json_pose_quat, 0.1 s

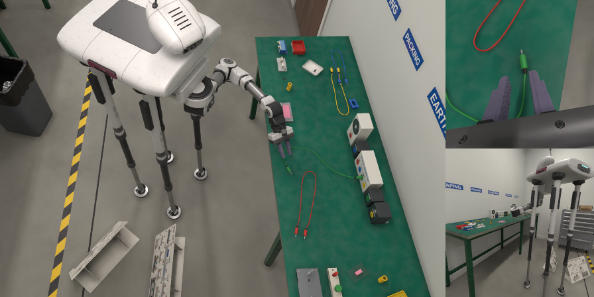R 658 113 868, 59 -36 -72, -54 -84 -1, 26. Base. Camera 799 -817 2375, -23 46 -86, 86 51 3
{"arm": {"position": [0.658, 0.113, 0.868], "rotation": [0.099, 0.889, -0.263, 0.361], "gripper": 0.026}, "base": [0.000, 0.000, 0.000]}

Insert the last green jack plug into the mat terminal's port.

{"arm": {"position": [0.670, 0.104, 0.855], "rotation": [0.100, 0.888, -0.266, 0.361]}}
